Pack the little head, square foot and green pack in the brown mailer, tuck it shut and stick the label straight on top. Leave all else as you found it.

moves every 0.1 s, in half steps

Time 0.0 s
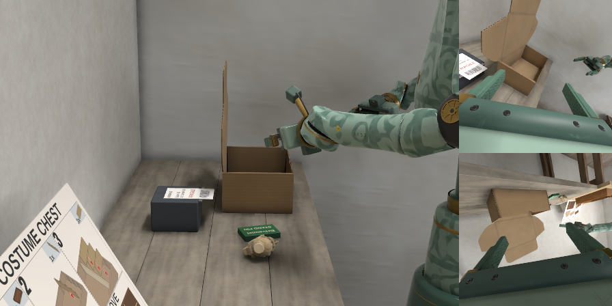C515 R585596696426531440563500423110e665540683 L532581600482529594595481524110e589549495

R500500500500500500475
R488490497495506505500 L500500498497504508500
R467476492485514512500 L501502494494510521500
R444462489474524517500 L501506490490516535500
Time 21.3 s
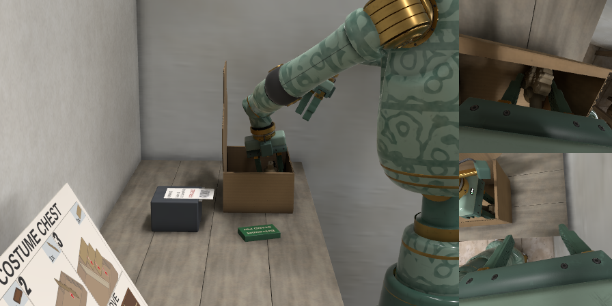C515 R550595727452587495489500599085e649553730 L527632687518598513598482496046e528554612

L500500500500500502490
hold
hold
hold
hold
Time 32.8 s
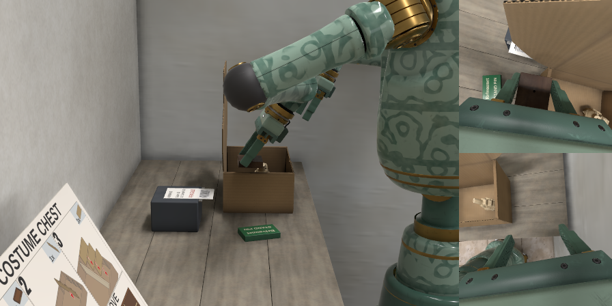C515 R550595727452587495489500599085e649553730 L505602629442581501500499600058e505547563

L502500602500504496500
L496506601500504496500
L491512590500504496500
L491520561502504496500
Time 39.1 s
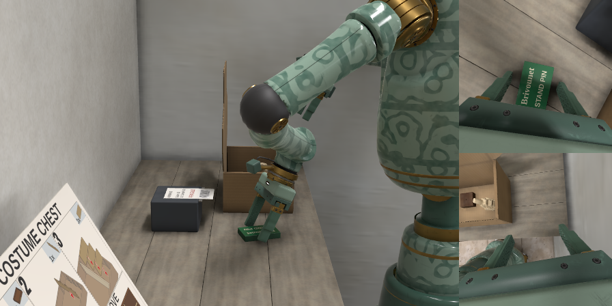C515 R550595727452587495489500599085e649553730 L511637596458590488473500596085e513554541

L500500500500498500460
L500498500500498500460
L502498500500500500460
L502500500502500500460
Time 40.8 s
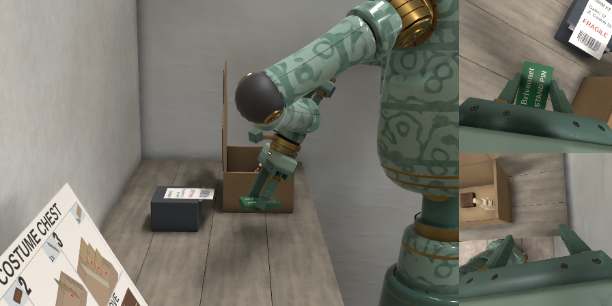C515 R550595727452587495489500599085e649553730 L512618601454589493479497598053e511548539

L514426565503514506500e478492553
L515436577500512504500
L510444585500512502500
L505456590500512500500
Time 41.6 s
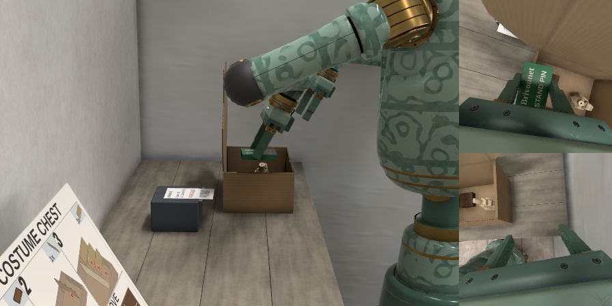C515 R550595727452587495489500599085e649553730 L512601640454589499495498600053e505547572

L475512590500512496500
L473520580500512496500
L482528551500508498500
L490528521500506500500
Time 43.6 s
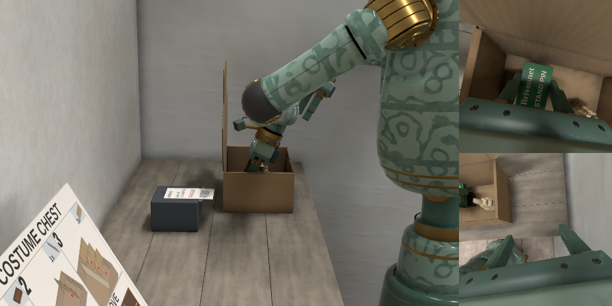C515 R550595727452587495489500599085e649553730 L506627654456590501503501600053e515559585

L502530498502500500516
L500516498
L500504500
hold
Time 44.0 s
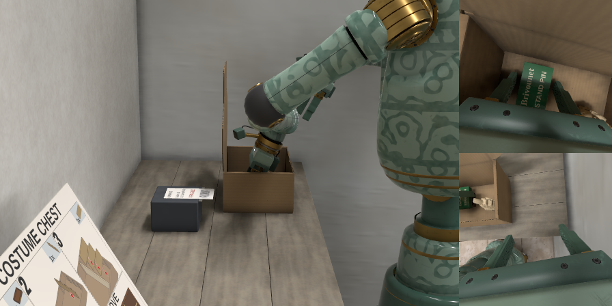C515 R550595727452587495489500599085e649553730 L506632654456590501503500600069e516560585

hold
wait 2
R496492500 L500476498
R492484503500500502500 L502450498
R495482505 L500430500
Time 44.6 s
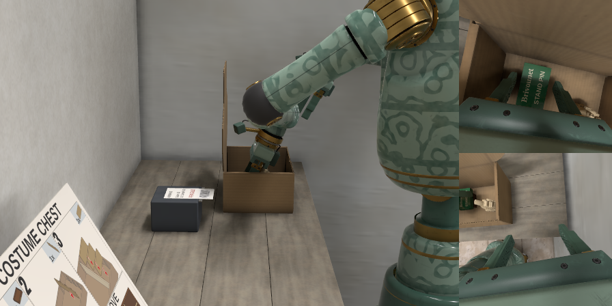C515 R549593727451587495489500599085e648552730 L506626654456590502503500600069e515559584

R497484504500500500500 L502422500500502500500
R498490504500500498500 L512432503498512500500
R500496500 L525454507498522498516
L537464510498530498500
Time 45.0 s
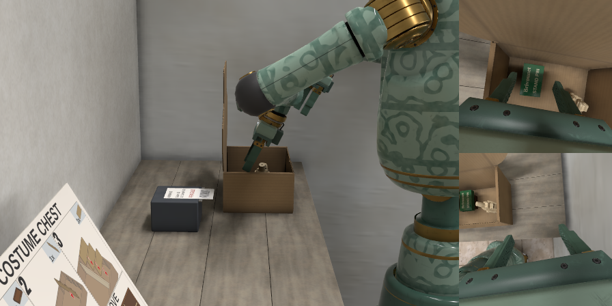C515 R549591728452587494489500599085e647551731 L509613655457590505512500599077e511554583

L543466509498534500500
L541468507498538500500
L531470506500538502500
L519472506502536502500
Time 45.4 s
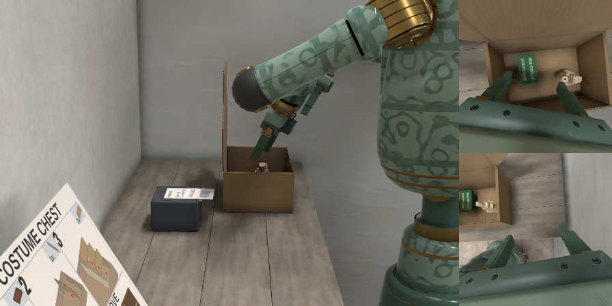C515 R549591728452587494489500599085e647551731 L517605657459590516539501592085e509551581

L512476503502534500500
L504478502502536502500
L500480502502536502500
L500482500504534502500
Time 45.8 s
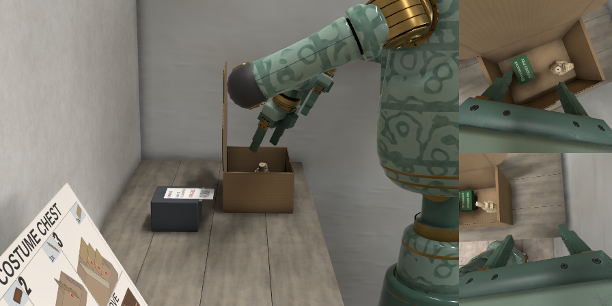C515 R549591728452587494489500599085e647551731 L519601658464589528562501578085e507549576

L500484500504532502500
L500488500504524502500
L500494500502516502500
L500498500500508502500
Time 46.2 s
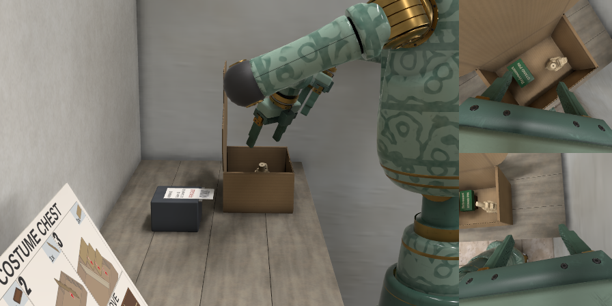C515 R549591728452587494489500599085e647551731 L518598658469588536576500565085e505547571

L500498500500504500500
hold
hold
hold
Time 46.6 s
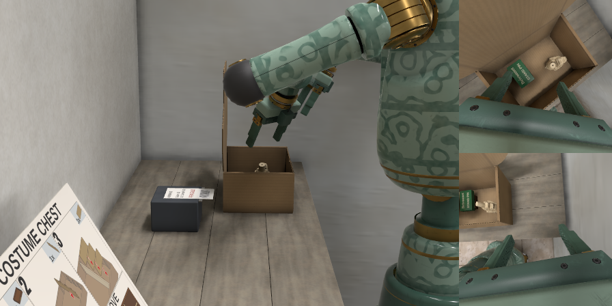C515 R549591728452587494489500599085e647551731 L518598658469588537577500564085e505547571

Re496524486
R500498498e492548471
Re487558461
Re483560456
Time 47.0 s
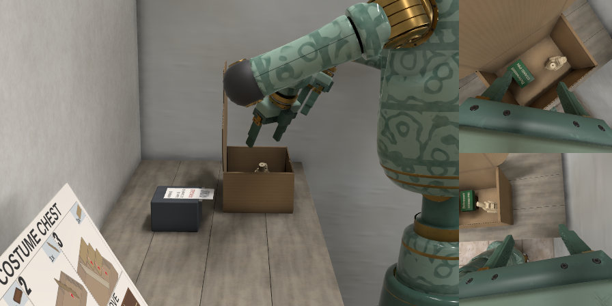C515 R549591728452587494488500599085e646559726 L518598658469588537577500564085e505547571

Re476558451
Re471556447
R498498498e467552444
Re463548442
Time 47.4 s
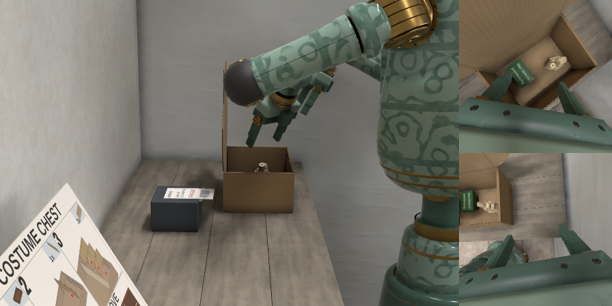C515 R549591728452587494489500599085e640571715 L518598658469588537577500564085e505547571

R500500500e473530459
Re490512481
hold
hold
hold
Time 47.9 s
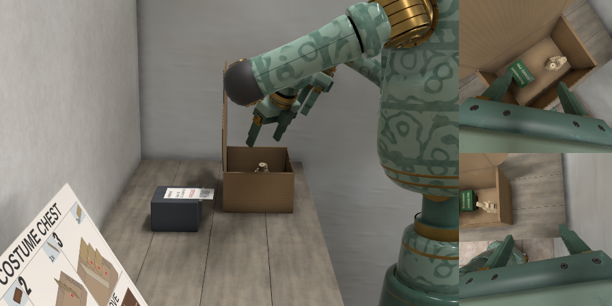C515 R549591728452587494489500599085e637575709 L518598658469588537577500564085e505546571

B500500502
B498497511
B495491526
B493486542
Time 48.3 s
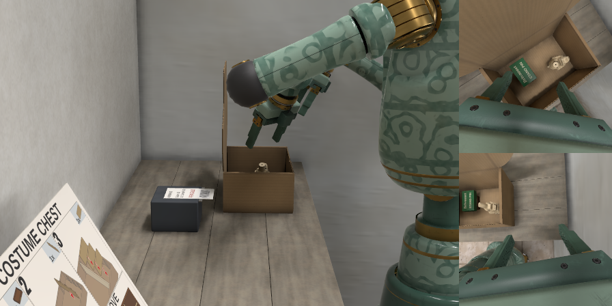C515 R546591726452588493485500599085e634575710 L518598655468588536574500567085e509546567

B492482555
B491480563
B490479565
B490480563
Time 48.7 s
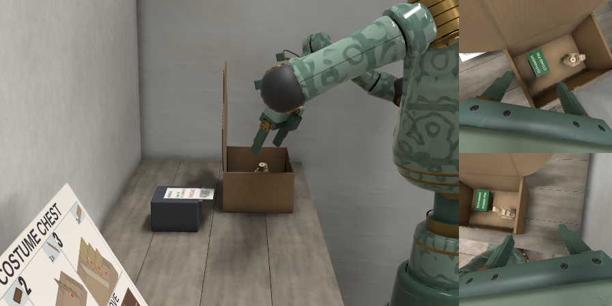C515 R534591715454588484467500595085e623575716 L519598640462588529561500579085e526546552

B491483555
B493486543
B496492526
hold
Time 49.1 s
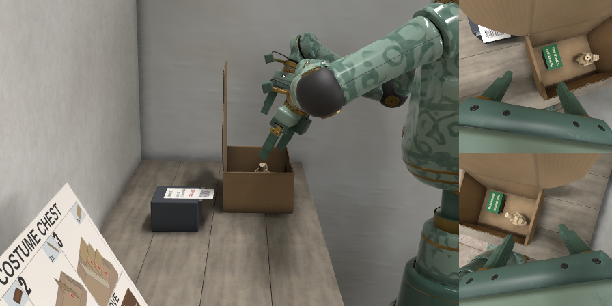C515 R526591705457587478455500589085e615575718 L522598629458588524550500587085e539546543

hold
hold
hold
R487494506 L487482495
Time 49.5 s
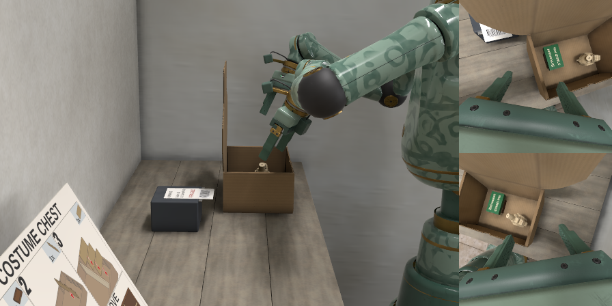C515 R526591705457587478455500589085e615575718 L522598629458588524550500587085e540546543

R467488512 L472466487
R454484516 L459452481
R450482518 L455444479
R456484515500502502500 L462450482
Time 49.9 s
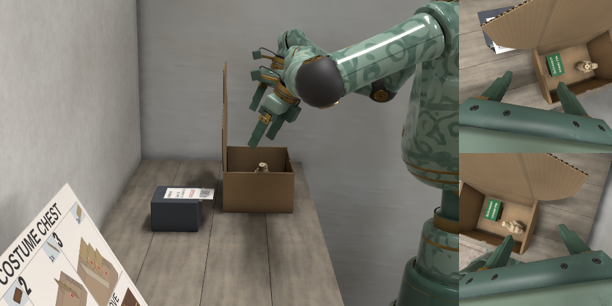C515 R517588708457588478455500589085e606571718 L514589625458588524550500587085e538540539

R467488512 L472464487500500502500
R485492506 L485480494
hold
hold
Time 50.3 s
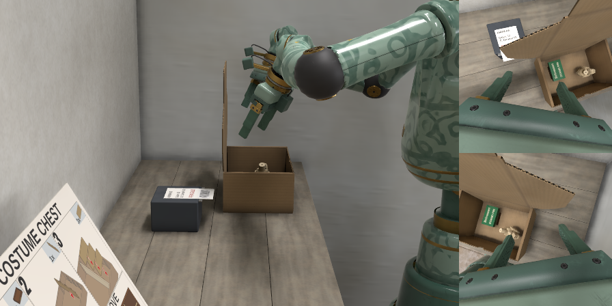C515 R513586710456587478456500590085e603568718 L510584624458587524550500587085e537537537

hold
hold
R478504521500496500500 L478508481500502500500
R454510538500492500500 L454518467502506500500
R442518523 L441524481
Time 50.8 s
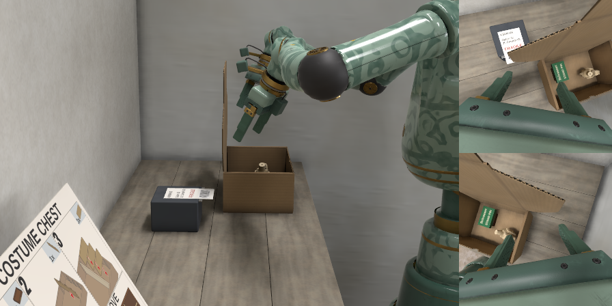C515 R508588714457587477453500588085e598565717 L505586620459587525552500586085e539537534

R441526499 L442526505
R446524490502500500500 L448524516
R454518487502500500495 L454518516500500500495
R474508483 L474508517
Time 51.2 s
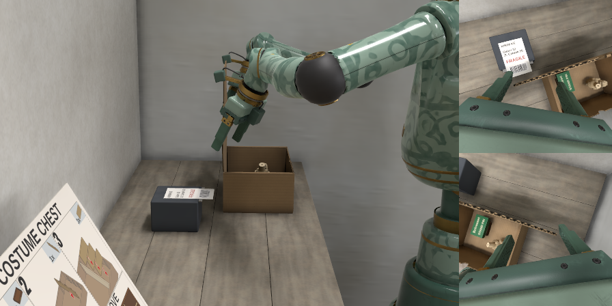C515 R496593713458588476452501588081e589559712 L493591622459588525552500585080e538539538

R496502480500502502494 L496502519500500502496
R507498489500504504500 L509498509500496502500
R510498501499508506489 L514498498500492502489
R513498507497512506500 L515498492502488502500
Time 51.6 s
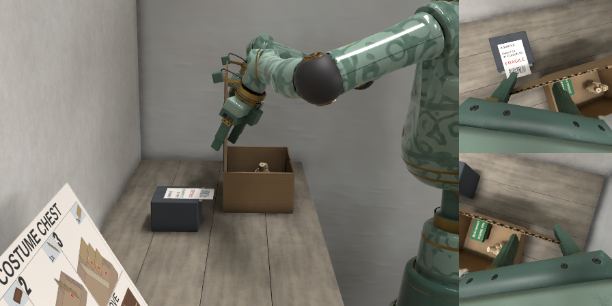C515 R496593712455587478456500590066e591562712 L493592623458587524550500587066e538540540

R518498500495514509486 L522498495502486504486
R524496499495518511500e540538497 L528498497500482504500
R527496489493520513487 L535498508502478504487
R530496484494522515500 L536498512502476504500
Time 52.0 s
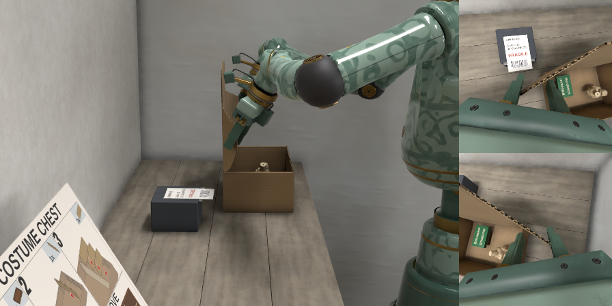C515 R501592712446582482468500595041e599569712 L499591622452586519537500593042e538541540

R530498478496526517489 L536500516500474504489
R529496472496528517500 L535500524501472506500
R526496467496526517491 L532500530501472506491
R522496463498528516500 L529498537501472506500
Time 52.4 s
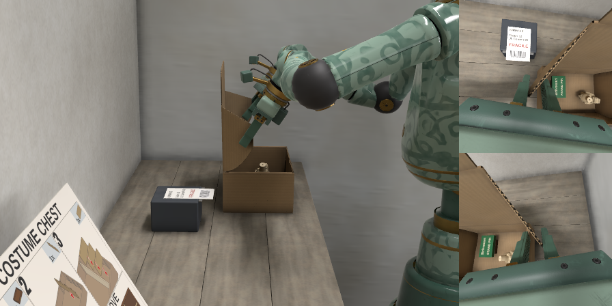C515 R507592707434574492488500599022e610579708 L506591627446584510518500598023e537544548

R515496460500528516493 L523498540501472506493
R509494457500526518500 L515498540501472506500
R505494459500526516492 L509498539498474504492
R500496468501522510500 L506498534498478502500
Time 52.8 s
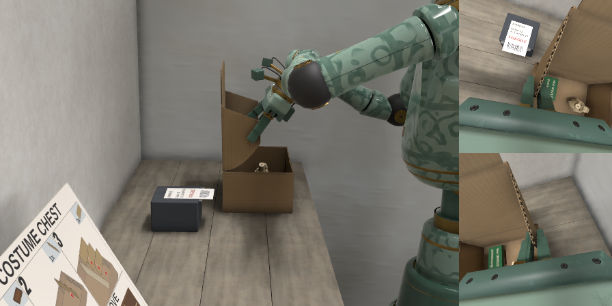C515 R510591699425566506508500600006e617585697 L509591635442581498498500600007e537546563

R499498476500518504500 L503498524500482502500
R500498484500510502500 L502498514500490502500
hold
hold
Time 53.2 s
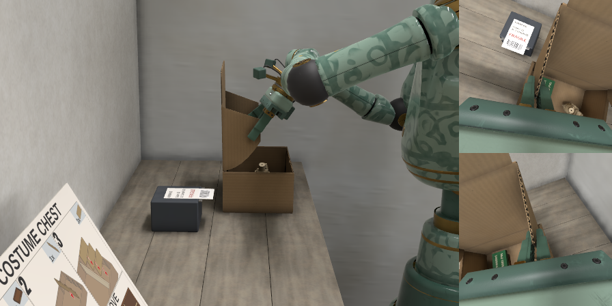C515 R509591695424564513517500599006e617586692 L509591639442581493489500599006e537546569

R500500500500500500494 L500500500500500500494
hold
hold
hold
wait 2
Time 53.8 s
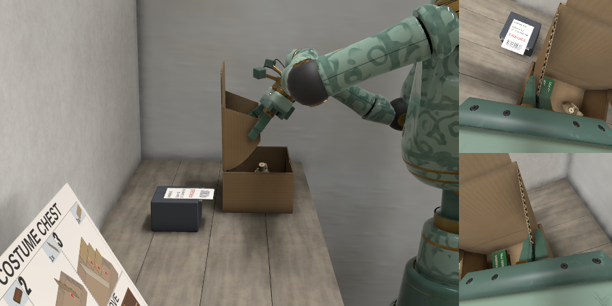C515 R509591695424564512516500599002e617586692 L509591639441581493489500599003e537546569

R504502500500500504500 L504502500500498504500
R508504499501500510500 L508504499501500508500
R514510500500502516500 L512510501500500516500
R516514500501502522500 L516514500501498522500
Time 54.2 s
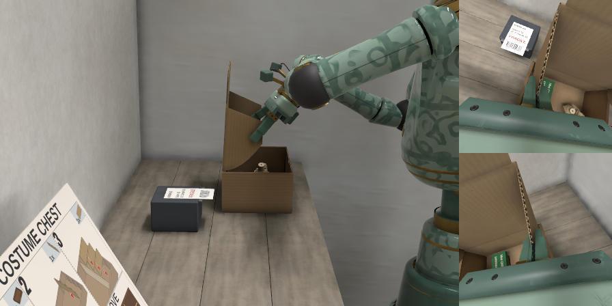C515 R511592695418556513517502599002e622588693 L511592639434575494489499599003e538547570

R520518500501500526500 L518520498501500526500
R520520502502498530500 L518524498499500528500
R520524502502496532500 L520528496500502532500
R520526502504494530500 L519528494498504532500
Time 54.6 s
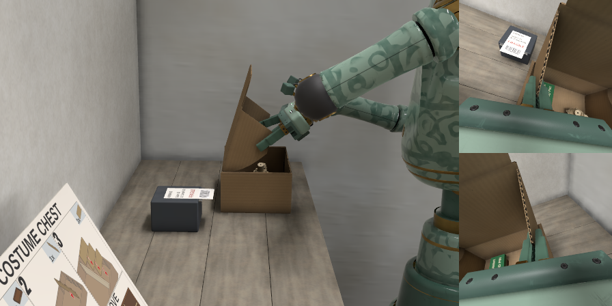C515 R515597696407535511514504599002e636590695 L515597639418557496492496600003e541553571

R519528504504492532500 L519530492498506532500
R517528504506492532500 L515532492496508531500
R515524504505492526500 L513528492495508527500
R512522503504494520500 L511526493495506523500
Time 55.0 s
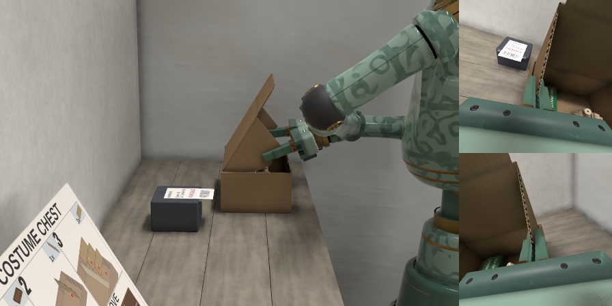C515 R518602697401512506506502600002e645590693 L518603637407536501500498600003e545559572

R506516503504494514500 L507520493496504515500
R504510502503496508500 L503514494497502508500
R502504500502498502500 L502508496498500502500
hold
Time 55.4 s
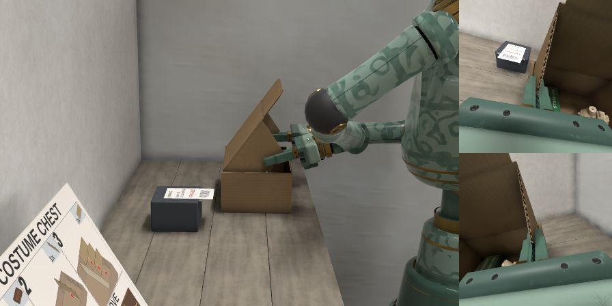C515 R519604697400505503503500600002e646591691 L519605637404529502502499600003e547561572

hold
L502502500500500498513
L502498500500500500540
L504492500496506500534
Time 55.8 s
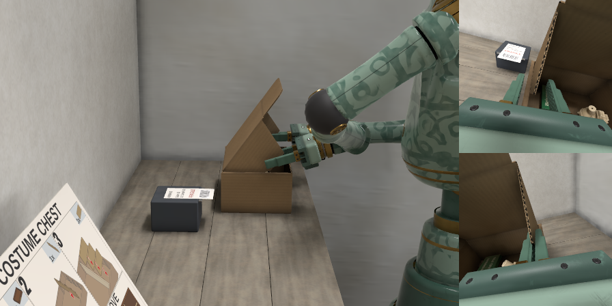C515 R519604697400506504504500600002e646591692 L519605637404529503503500600050e547561572

L512490497490512499500
L523484491484520500500
L533476488480528500500
L540470483478532501500
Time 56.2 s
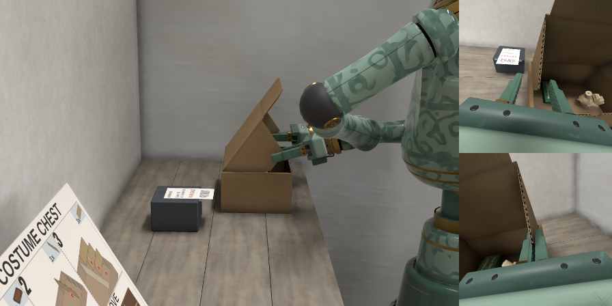C515 R519604697400506503504500600002e646591692 L525600635406530516521512597050e543557568

L542464479482528500500e479468472
L528446462507510495500e484476452
L508426449533492490500
L494416446547484488500
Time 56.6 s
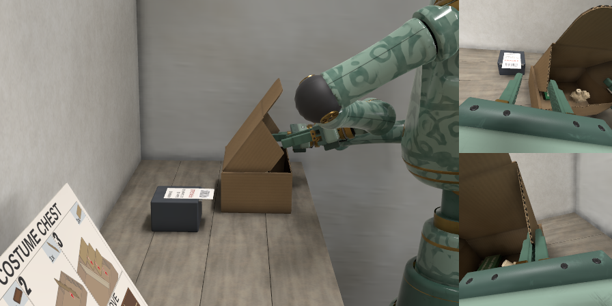C515 R519604697400505504504500600002e646591692 L530588626408532524526500597050e540552557

L486414451551484488500
L480416466551484488500e497472440
L471418479551482488525e494470454
L463422496549482488500e495474472
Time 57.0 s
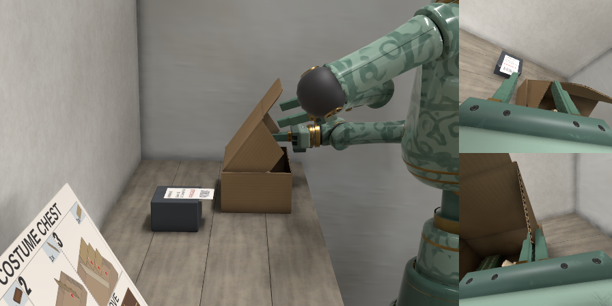C515 R519604697400506504504500600002e646591692 L525570620409532525512462592075e539546543

L459426511549482486500e495480489
L459434527546482484500e493488511
L457440542544480481500e492496531
L463448557542478479500e490508554
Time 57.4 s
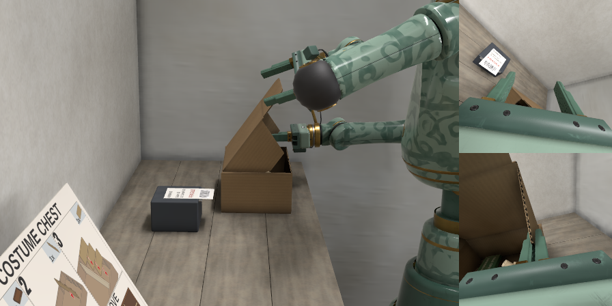C515 R519604697400506503503500600002e646591692 L515556627410536524492433574075e538543545

L470456566542478477500
L483468573539478475500
L493476577537476473500
L507486576537476469500
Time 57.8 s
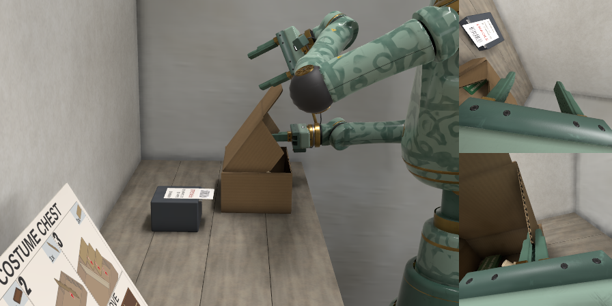C515 R519604697400506503503500600002e646591692 L512550642415548520466419548075e538548563

L519496574537476469500
L528504565535476470500
L531510555533478470500e537528574
L527514541535478470500e535524552
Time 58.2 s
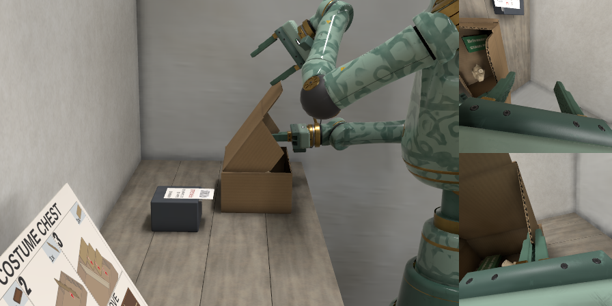C515 R519604697400505503503500600002e646591692 L518551656424562520440422518075e545556583

L518516528531480472500e528520533
L500520518522486481500e509506509
L485522510511492493500e491494489
L486514504
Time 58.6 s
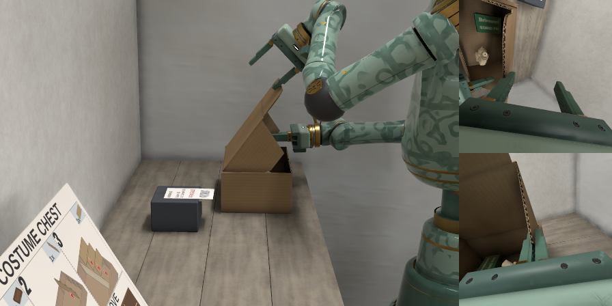C515 R519604697400505503503500600002e646591692 L517556659430568522431428501075e548557586

hold
hold
L516512500500502498500
L530526498499502494500
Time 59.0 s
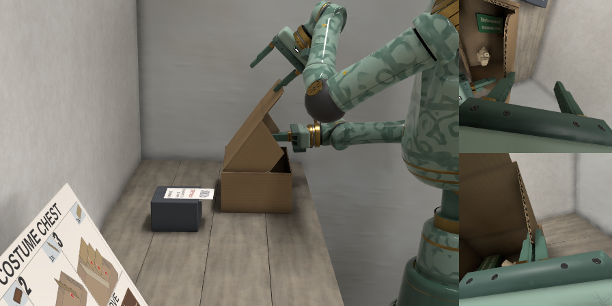C515 R519604697400505503503500600002e646591692 L518557659430568523430428502075e548558585

L534536498499500490500
L530544498500500484500
L522554499500500480500
L512560501499500478500
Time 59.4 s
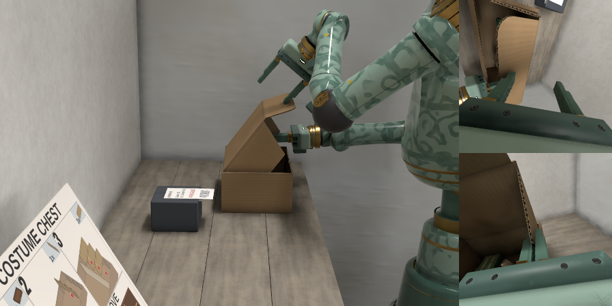C515 R519605697400505503503500600002e646591691 L524567659439576522422438502074e552563585

L502566500499500476500
L492566501499500476500
L488566499499500478500
L488564499500500480488
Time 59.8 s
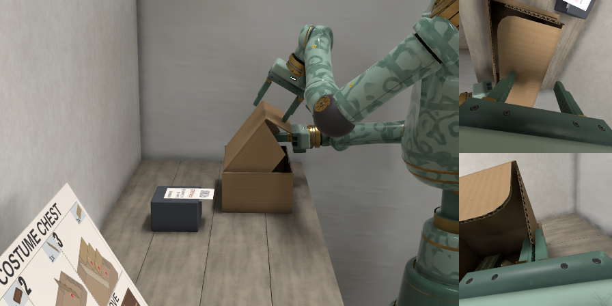C515 R519604697400505503503500600002e646591692 L522581659453585522413451502072e552565581

R500500500 L482554500500500480500
L474542499500500482491
L474530499500500486500
L478526499499500488493
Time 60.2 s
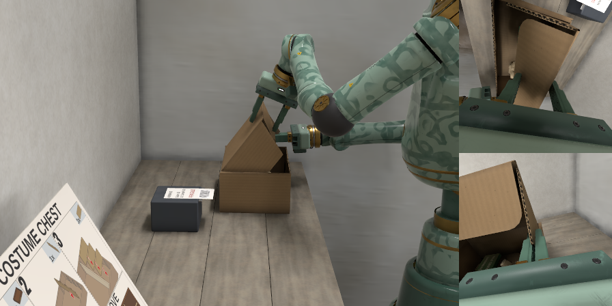C515 R519605697400506504504500600002e646591692 L518588660464590522407462502049e551564580

L482518498499500492500
L488516497499500494500
L492512497
hold
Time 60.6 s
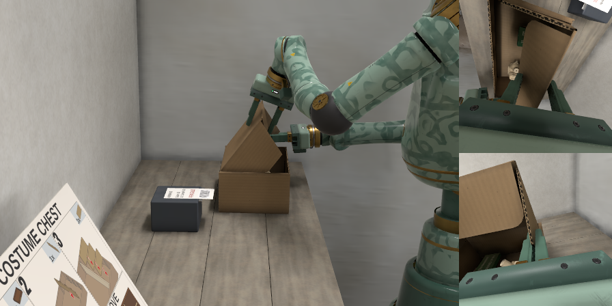C515 R519605697400506504504500600002e646591692 L516589660466592522406465502048e551564580

L498508498500500498500
hold
R500498500498500500514
L500502498
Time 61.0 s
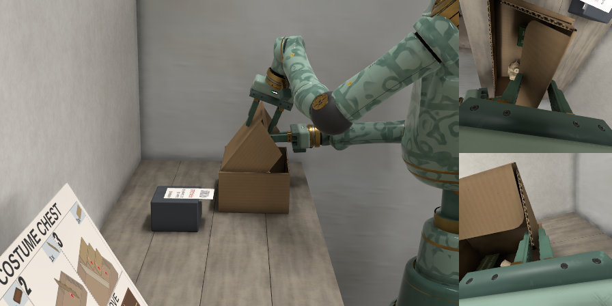C515 R519604697400506504504500600016e646591691 L516590660467592522406466503048e551564580

R502500500502500500523 L500498500500500500500
R508500499506494499500 L500496500
R514498500510486499500
R528494501516478500500
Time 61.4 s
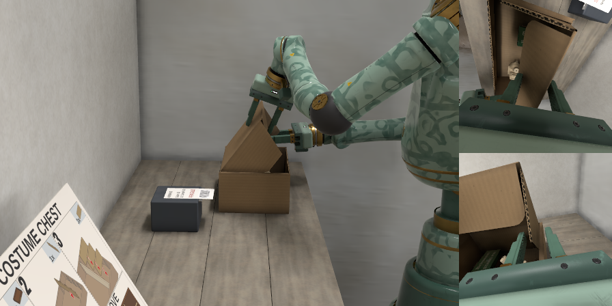C515 R521604697400507498497495600036e647590697 L516590660467592522406466503048e551563580

R541492503520472500500 L502500500500500502500
R553490504522470499500 L506504499500500504500
R559490505520470500500 L512510499499500506500
R567494502512480501500 L518518498500500514500
